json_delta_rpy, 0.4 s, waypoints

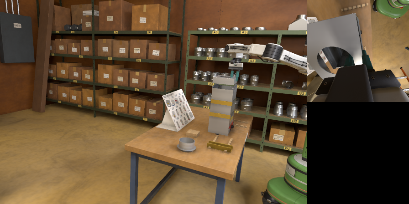R 540 -451 419, 0 0 -100, -44 90 0, 26. Base. Camera 2038 517 604, -59 -77 -22, -80 60 4

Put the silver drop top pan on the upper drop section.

{"arm": {"position": {"x": -3.4, "y": -0.5, "z": -5.7}, "rotation": {"roll": -0.2, "pitch": -0.1, "yaw": -0.7}, "grip": 0.00}}
